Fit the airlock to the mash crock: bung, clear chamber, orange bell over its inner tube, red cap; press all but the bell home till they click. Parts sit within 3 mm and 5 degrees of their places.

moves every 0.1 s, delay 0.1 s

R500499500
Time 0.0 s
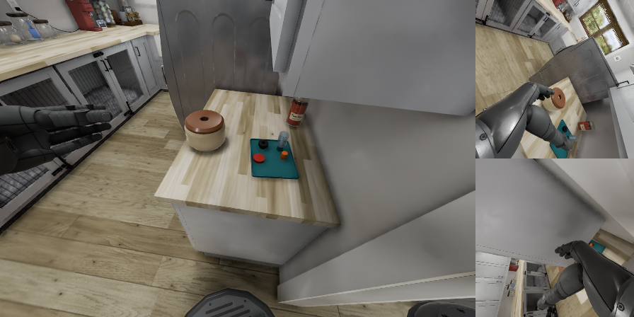C546 R535481278421502561557537573096t515488623i521606624m504606625r487607622l472604602e623511221 L447537307577513563562463431096t515512623i521394624m504394625r487393622l472396602e382584247

B501501496
L500499500 B503505486
B506510471
B510515456
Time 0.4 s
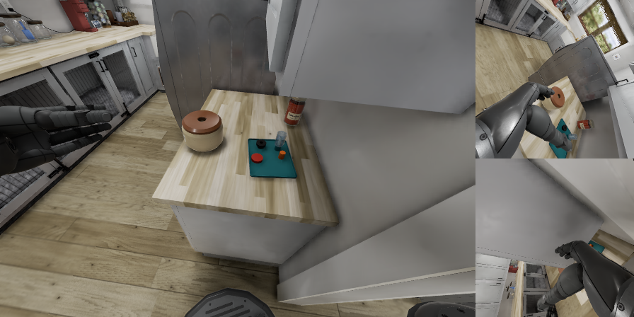C546 R535481278421502561557537573096t515488623i521606624m504606625r487607622l472604602e622511221 L447536307577513563563463431096t515512623i521394624m504394625r487393622l472396602e381584248

B513519444
B515523436
B517525429
B518525425
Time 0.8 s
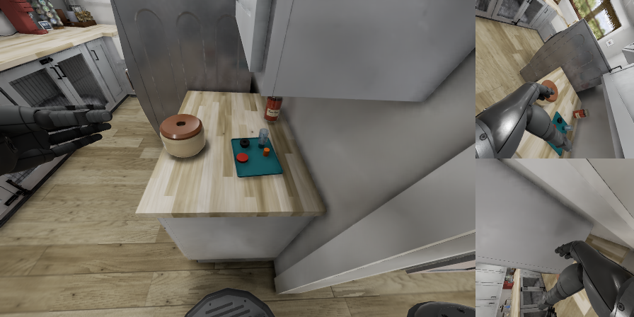C546 R535480278421502561557537573096t515488623i521606624m504606625r487607622l472604602e623511221 L447536307577513563562463431096t515512623i521394624m504394625r487393622l472396602e381584248

L499500501 B518525425
B517524427
R500500501 B515522433
B513519442
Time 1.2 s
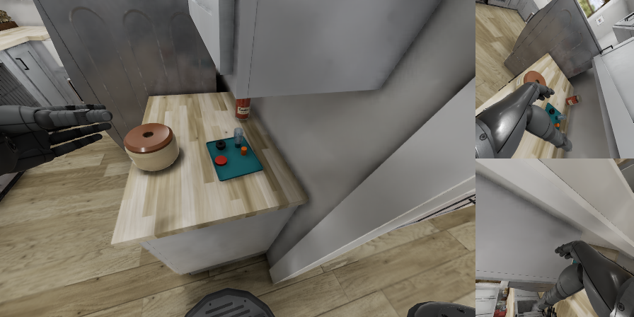C546 R535480278421502561557537573096t515488623i521606624m504606625r487607622l472604602e623511221 L447537307577513563562463431096t515512623i521394624m504394625r487393622l472396602e382584247

B511516453
B508512466
B504507481
hold
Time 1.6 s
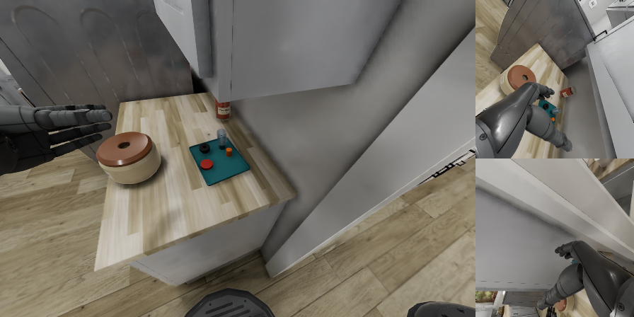C546 R535481278421502561557537573096t515488623i521606624m504606625r487607622l472604602e623511221 L447537307577513563562463431096t515512623i521394624m504394625r487393622l472396602e382584247

hold
hold
hold
hold
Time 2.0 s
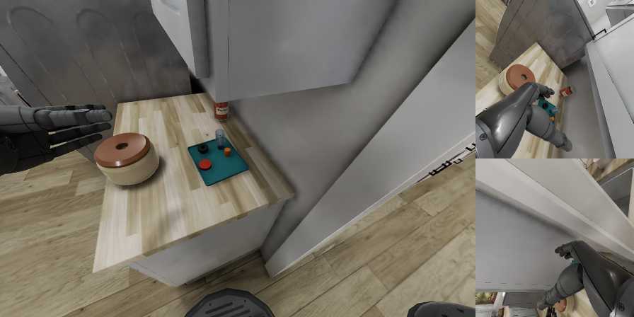C546 R535481278421502561557537573096t515488623i521606624m504606625r487607622l472604602e623511221 L447537307577513563562463431096t515512623i521394624m504394625r487393622l472396602e381584248

hold
Lr500501500
Li501500500m501500500r500518501l500505503
Li502500500r501547490l503533506
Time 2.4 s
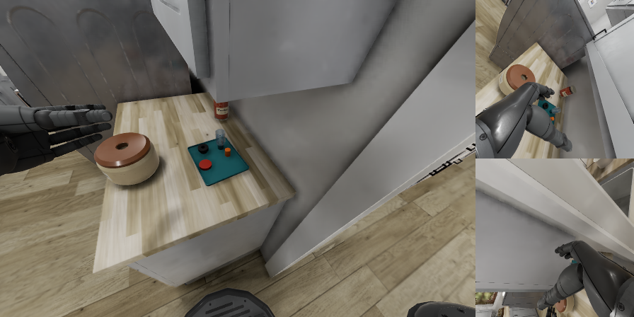C546 R535481278421502561557537573096t515488623i521606624m504606625r487607622l472604602e623511221 L447537307577513563562463431096t515512623i521394624m504394625r487398622l472397603e382584247

Li502500500m502500500r502562461l507560489
Lr502543450l507556460
Lr501516459l502528455
Lr501502481l501505473
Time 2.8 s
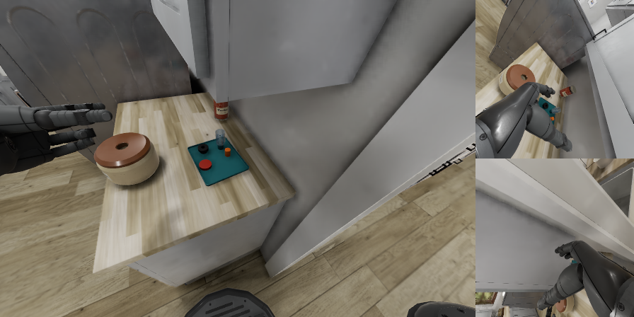C546 R535481278421502561557537573096t515488623i521606624m504606625r487607622l472604602e623511221 L447537307577513563562463431096t515512623i523394624m506394625r490460573l479462571e382584247

Ll501499492
Lt500498501i500505501m500502500r500500497l501499495
L501501505499500503500t500493501i500511501m500508500
L503504511498500507500t500489501i501514501m500512500
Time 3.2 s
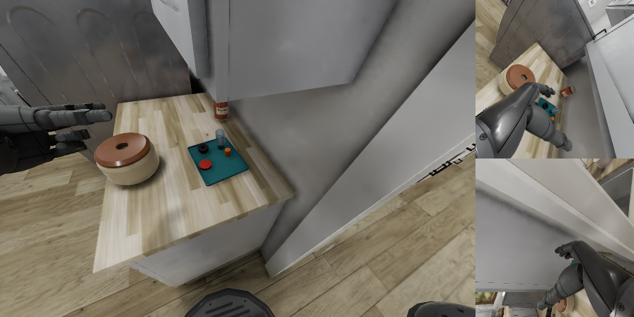C546 R535481278421502561557537573096t515488623i521606624m504606625r487607622l472604602e623511221 L447537308577514563563463431095t515509624i523401625m506397625r490460566l479461560e382584248

L501507521496501511500t500488501i501512500m500512500
L498510528494501515500t500488500i500510500m500512500
L494513533493501518500t500489500i500504500m500510500
L491515533494501519500t500495500i500503500m500505500
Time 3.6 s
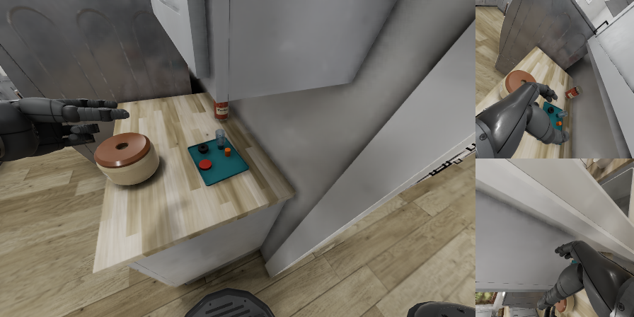C546 R535481278421502561557537573096t515488623i521606624m504606625r487607622l472604602e623511221 L447541317573532560568471433065t515494624i524414626m506413625r490460566l479461560e383579252

L489517532494501519500t500498500m500501500
L488518531493501519500t500489500i499507500m500505500r500500499l500500499
L488520532493500519500t500499500i500501500m500501500r500500501l500501500
L489521532494500519500t500490499i500505499m500506499r500500499l500500499
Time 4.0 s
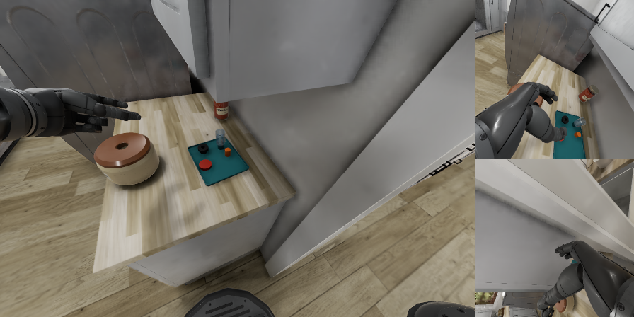C546 R535481278421502561557537573096t515488623i521606624m504606625r487607622l472604602e623511221 L442549329563555555573483433054t515487625i523419626m506417625r490460565l479461559e384575256

L489523532494501519500t500504500i500497500m500499500r500500501l500500501
L490524532493501519500
L491526532493500519500i500497500
L493528533494500519500
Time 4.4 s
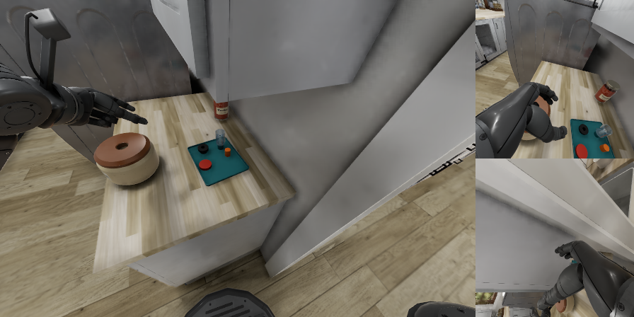C546 R535481278421502561557537573096t515488623i521606624m504606625r487607622l472604602e623511221 L438560342547574548574496433058t515490625i523416625m506416625r490460566l478461560e387572261

L496530533494501519500
L499532533494501519500e515494517
L504534533493501519500e519494520
L508536534492502518500e524495523
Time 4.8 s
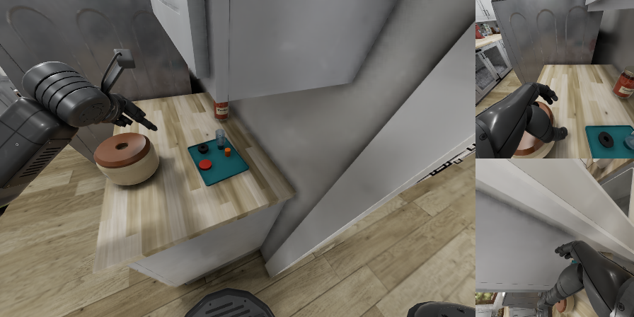C546 R535481278421502561557537573096t515488623i521606624m504606625r487607622l472604602e623511221 L436573354527587541573509432059t515490625i524416625m506416625r490460566l478461560e392570267

L517537533489504516500e532496527
L526538531487504513500e539496529
L536535525485504511500
L544531520484504509500
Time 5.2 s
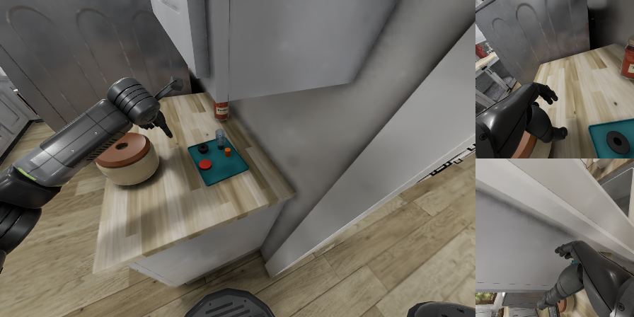C546 R535481278421502561557537573096t515488623i521606624m504606625r487607622l472604602e623511221 L444588366511596524567511427059t515490625i524416625m506416625r490460566l478461560e407568278

L550525513484504507500
L551521507485503506500
L547517502489501505500
L539513499493501504500e541491512
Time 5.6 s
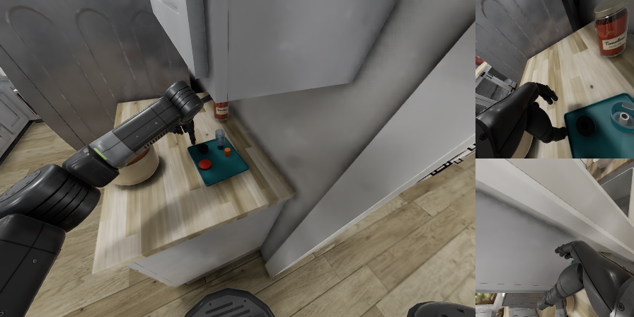C546 R535481278421502561557537573096t515488623i521606624m504606625r487607622l472604602e622511221 L463597369503600504563501423059t515490625i524416625m506416625r490460566l478461560e428566286

L527510498496500503500e525490506
L516508498e515492503
L507505498e507497501
hold
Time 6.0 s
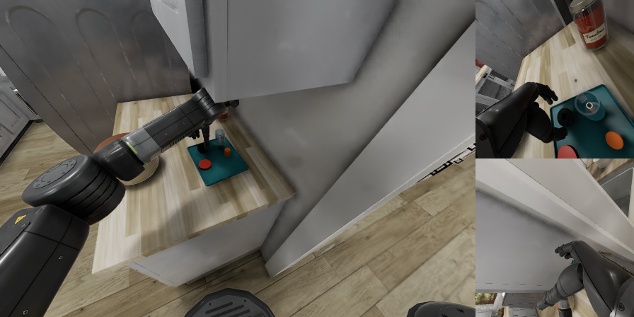C546 R535481278421502561557537573096t515488623i521606624m504606625r487607622l472604602e622511221 L471601368500600500563500423059t515490625i524416625m506416625r490460566l478461560e436563288

L500500499500500500500
hold
hold
L499503499
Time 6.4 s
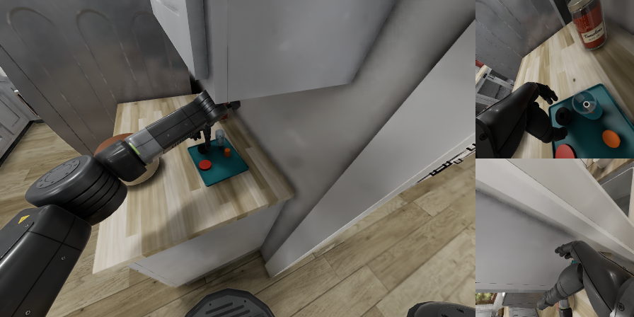C546 R535481278421502561557537573096t515488623i521606624m504606625r487607622l472604602e622511221 L471602368500600500563500423059t515490625i524416625m506416625r490460566l478461560e436563288

L499507498e498500500
L499512498e497500500
L499511499t500497500i500503500m500503500e498499500
L500511499t500495500i500505500m500505500e499500500
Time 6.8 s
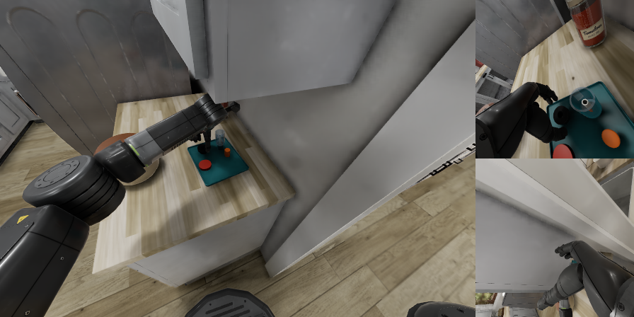C546 R535481278421502561557537573096t515488623i521606624m504606625r487607622l472604602e622511221 L471605368500600500563500423058t515490625i524417625m506417625r490460566l478461560e435563288

L500508499t500495500i500505500m500505500e500499500
L500504499t500496500i500505500m500505500e499497500
Lt500496500i500505500m500505500e499495500
L499499499t500496500i500505500m500505500
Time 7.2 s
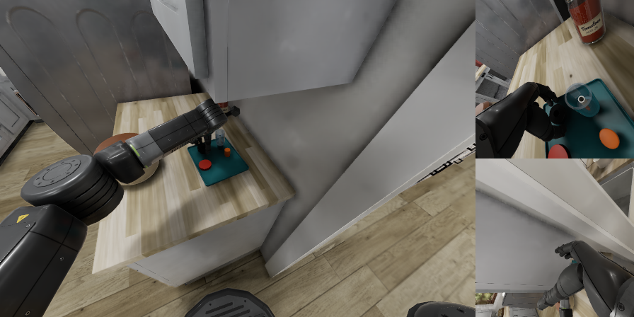C546 R535481278421502561557537573096t515488623i521606624m504606625r487607622l472604602e622511221 L471608368500600500563500423046t515484625i524424625m506423625r490460566l478461560e435562288

Lt500496500i500505500m500505500e500494500
Lt500496500i500504500m500505500
Lt500495500i500504500m500505500e500493501
Lt499500500i500505500m500501500
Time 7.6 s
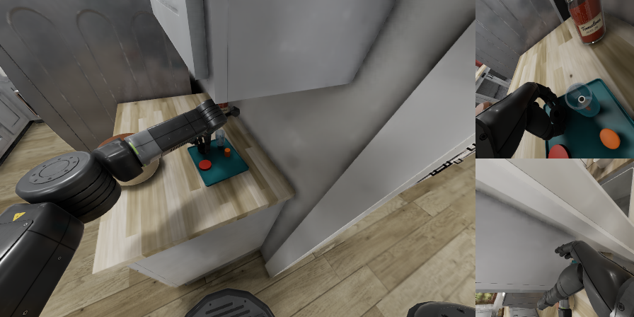C546 R535481278421502561557537573096t515488623i521606624m504606625r487607622l472604602e622511221 L471608368500600500563500423038t515481625i524429625m506428626r490460566l478461560e434561288

Lt500496499i500501500m500502499l501500499
Lt500490498i500502499m500504498r500500498l501500498
Lt501485497i499504499m500506498r500500497l501500497
Lt501489498i499504499m500505499r500500497
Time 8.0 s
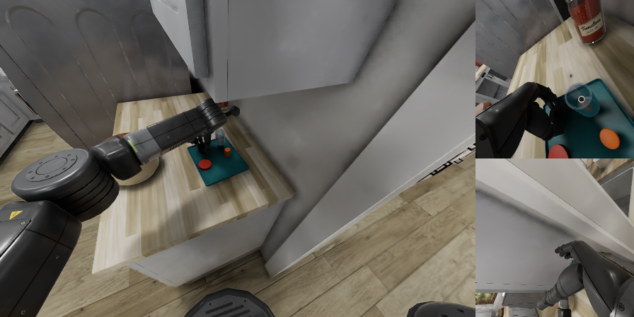C546 R535481278421502561557537573096t515488623i521606624m504606625r487607622l472604602e622511221 L471608368500600500563500423036t515480624i524429625m506429625r490460564l479461558e434560288

Lt501489498i499505499m500506498r500500497l501500497
Lr500500497
L499498498t501489498r500500497l500500498
Lt501488498r500500497l500500498
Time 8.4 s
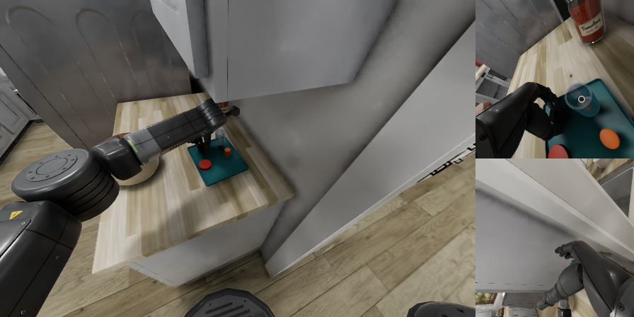C546 R535481278421502561557537573096t515488623i521606624m504606625r487607622l472604602e622511221 L471608368500600500563500423036t515480624i524429625m506429625r490460561l479461555e434560288

Ll500500498
Li499506499r500499497l500499498
Ll500499498
Lt501487498m500507499
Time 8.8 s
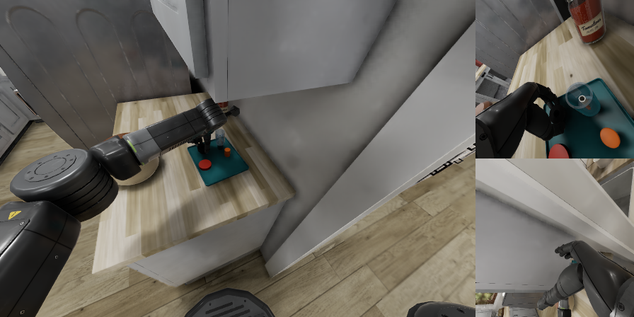C546 R535481278421502561557537573096t515488623i521606624m504606625r487607622l472604602e622511221 L471608368500600500563500423035t515480624i523429625m506429625r490459558l478460552e434560288

L499495499r500499499l500499499
L499489499m500507498l500499499
L496481498501501501500t501486498r500499499l500499499
L491474497503502502500t501486497r500499499
